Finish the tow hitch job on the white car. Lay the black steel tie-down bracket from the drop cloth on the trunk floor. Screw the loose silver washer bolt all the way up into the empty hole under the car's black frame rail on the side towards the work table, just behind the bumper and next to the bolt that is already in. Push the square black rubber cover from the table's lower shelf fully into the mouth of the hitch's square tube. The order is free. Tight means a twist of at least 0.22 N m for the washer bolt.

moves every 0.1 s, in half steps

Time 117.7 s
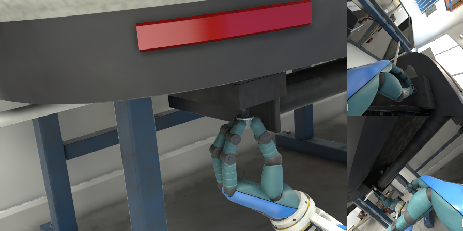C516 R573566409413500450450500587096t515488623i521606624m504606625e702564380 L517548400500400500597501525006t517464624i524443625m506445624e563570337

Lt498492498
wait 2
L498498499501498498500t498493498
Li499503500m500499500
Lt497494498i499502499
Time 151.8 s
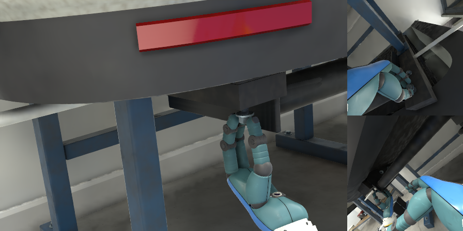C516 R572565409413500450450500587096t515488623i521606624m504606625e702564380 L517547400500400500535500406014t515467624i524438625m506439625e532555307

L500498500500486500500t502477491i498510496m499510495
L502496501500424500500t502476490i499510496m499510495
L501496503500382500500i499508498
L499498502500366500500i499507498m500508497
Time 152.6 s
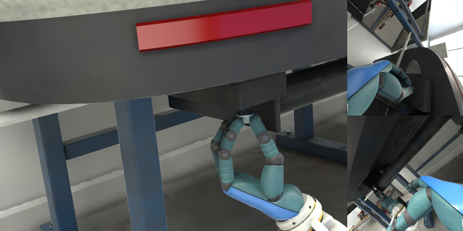C516 R573566409413500450450500587096t515488623i521606624m504606625e702564380 L517547400501400500600501497006t517463623i523443624m506442624e559570328

L497498501502394496500t500491497i500503499m500503499
L497498501502440496500t499500500i500499500m500499500
L498498499501510498500t499502500i500497500m500497500
L498496499500574500500m500497500
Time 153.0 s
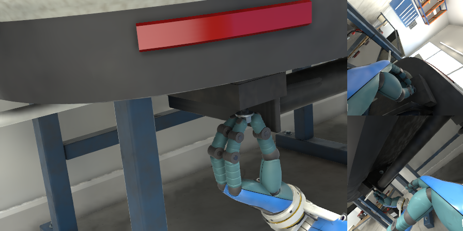C516 R573566409413500450450500587096t515488623i521606624m504606625e702564380 L517547400501400500592500539010t517466624i523441624m506441624e562570341

L499498497500616500500i500498500
L501498498500632500500i499500500
L503498497498634499500i500501500e413468375
L503498499498634499500t499501500i501498501m500500501
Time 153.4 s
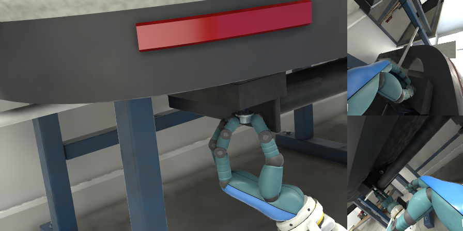C516 R573565409413500450450500587096t515488623i521606624m504606625e702564380 L517547400500400499592501462013t516467624i523440624m506439624e553568319

L502500496497634501500i501500501m500502501
L501498498499632502500i500501501
L499498497500602500500i500503501
L498496499500556500500t501494499i499501500m500502499
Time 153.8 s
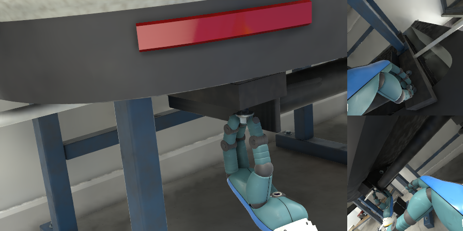C516 R572565409413500450450500587096t515488623i521606624m504606625e702564380 L517547400500400500535500406013t515468624i524440625m506440625e532555307

L500496500500486500500t502484495i499505497m500507496
L500496500502424501500t503475490i498510495m500511494
L502498501500382500500m500509496
L499498502500366500500t501478492
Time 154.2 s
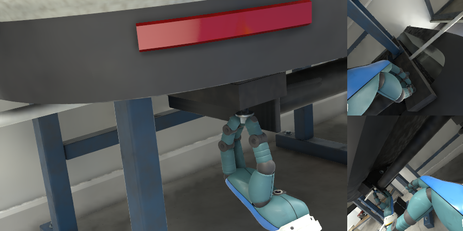C516 R573565409413500450450500587096t515488623i521606624m504606625e702564380 L518547400501400499563501422006t517464623i523441624m506444623e541561310

L497498501499364497500i498510497
L497498501501362498500
L496498498501364498500t500479491m499507497
L496498498501366498500t499481492i499509496m499506497e543502632
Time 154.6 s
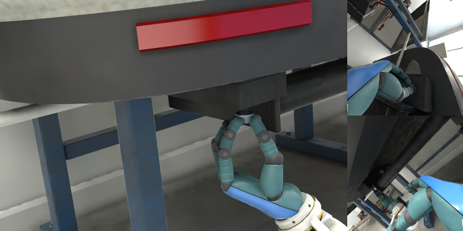C516 R573565409413500450450500587096t515488623i521606624m504606625e702564380 L517547400501400500600501499006t517464624i523441625m506445623e560570329

L498498499501400498500t499483493i499508497m500505498
L498498499501448498500t498484494i499506498m500503498
Lt498485494
Lt497486495
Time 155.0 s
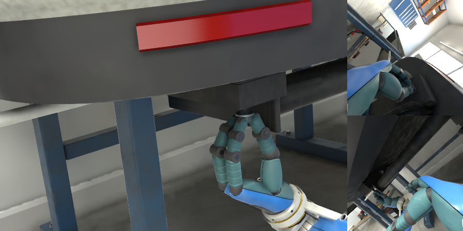C516 R573565409413499450450500587096t515488623i521606624m504606625e702564380 L517547400500400500590500543005t518463623i523441625m506445623e562569342

hold
Lt497485494m500504498
hold
hold
Lt497483493i499508497m500505498
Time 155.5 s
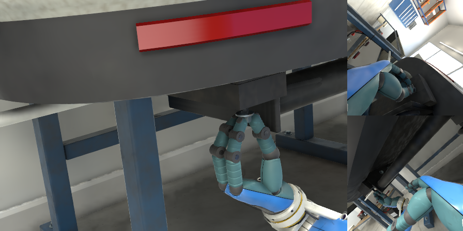C516 R573565409413500450450500587096t515488623i521606624m504606625e702564380 L517547400500400500590500543005t517463623i523441625m506445623e562569342

Lt497482493
Lt498489496i499505498m500503498
L496498498502500501500t500498500i499500500m500501500
L494498498502516501500t500502500i500498500m500498500
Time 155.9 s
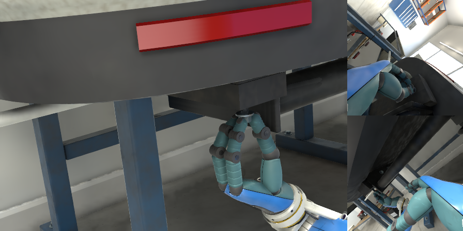C516 R573565409413500450450500587096t515488623i521606624m504606625e702564380 L517547400500400500590500543007t517465624i523441625m506444624e562569342

L496496498501562503500t500503500i500496500m500497500
L497496497501606503500m500497500
L502496496501630503500i500499500
L501498498499636502500
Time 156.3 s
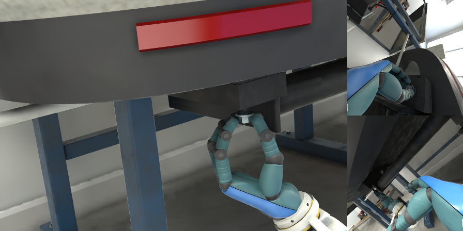C516 R573565409413500450450500587096t515488623i521606624m504606625e702564380 L517546400501400499598501481014t517469624i524438624m506441624e558570327

L503498499499638502500t501497499
L503498499497638501500t498501501i500502501m501500502
L503498499497638501500t498502501
L501498498497620501500i500503501
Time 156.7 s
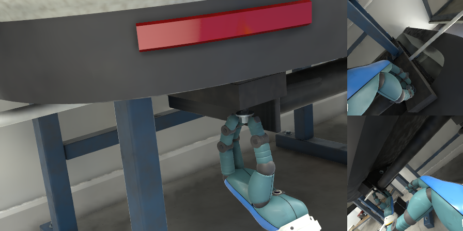C516 R572566409413500450450500587096t515488623i521606624m504606625e702564380 L517547400500400499547501412014t515469625i524440625m506442625e539560309

L501496498500574500500t500491498i500503499m500503499
L501496498500514500500t502480494i499507497m499508496
L502496501502446501500t502476491i498509496m499511495
L502496501500396500500t502482494i499506498m499509496e588562528
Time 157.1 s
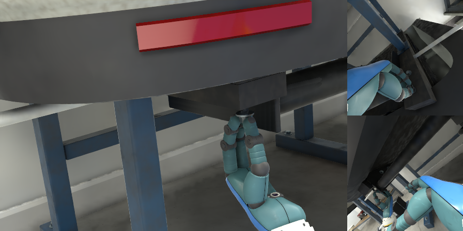C516 R572565408413500450450500587096t515488623i521606624m504606625e702564380 L517547399500400499546501411006t517464624i523443624m506443625e534556307

L501496503500370500500t500485495i499505498m500508497
L499496502500364500500t499484494
L499496502501364498500
L497496501502364496500t499485495
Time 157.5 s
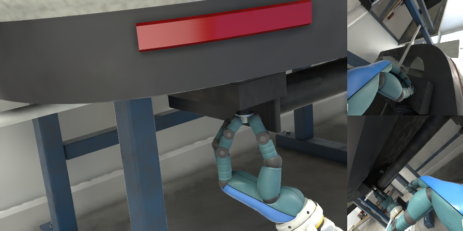C516 R573566409413500450450500587096t515488623i521606624m504606625e702564380 L517547400501400499597502477007t517465624i523444624m506444625e554568320

L497496501502364496500t498485495i499504499m500506497
L497498501499380497500t499491497i500502499m500503498
L499498502499422497500t500498499i500501500m500501500
L498498499501482498500t500501500i500498500m500498500
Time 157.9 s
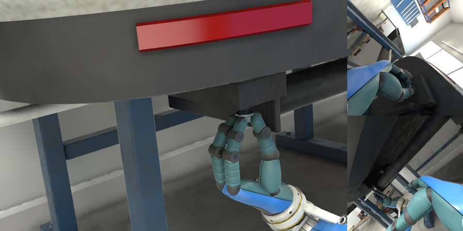C516 R573565409413500450450500587096t515488623i521606624m504606625e702564380 L517547400501400500591501541009t518467624i524443624m507443625e563570341

L498496499501552498500t499503500i500496500m500496500
L499496497500602500500
L501498498500628500500i500499500e446492369
L503498499500634500500
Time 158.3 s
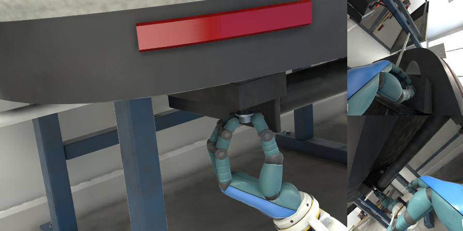C516 R573565409413500450450500587096t515488623i521606624m504606625e702564380 L517546400501400499598501479015t517469624i523440624m507440625e558570326

L503498499500634500500i500500501m500497501
L503498497499634502500t498495500i500501501m500502501
L501498498499632502500t499498500i500498501m500500501
L501498498499616502500t500490497i500502499m499505498
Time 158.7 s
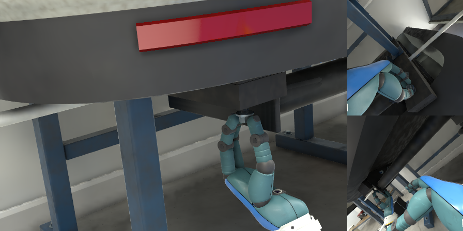C516 R572565409413500450450500587096t515488623i521606624m504606625e702564380 L517547400500400499547501412013t515467624i523439625m507439626e539560309

L499498497499574502500t502482494i499507498m499509496
L500496500500516500500t502475490i498512496m499514494
L500496500500446500500
L500496500502396501500m499514493
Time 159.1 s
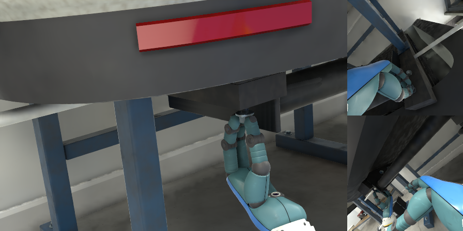C516 R572566409413500450450500587096t515488623i521606624m504606625e702564380 L517547400500400500547500412008t515464624i523442625m506440626e534556307

L500496500502370501500i499509497
L499496502501366498500t503479492i499508497m500513494
L499496502501364498500t502480492i499507497m501512494e601550607
L497496501501364498500t502481493i498506498m501511495
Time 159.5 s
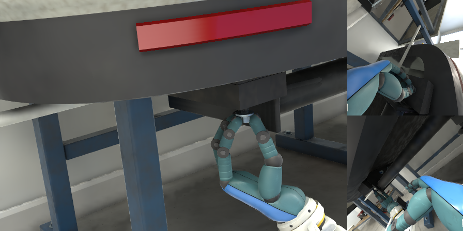C516 R573565409413500450450500587096t515488623i521606624m504606625e702564380 L517547400501400500598501478008t516464624i524443624m506440625e555569320

L496496498503366499500t501483493i498504498m500510495
L498498499503382499500t500489496i499503499m500506497
L498498499501424498500t500498500i501500500m500501500
L498498499500484500500t500501500i501498500m500498500
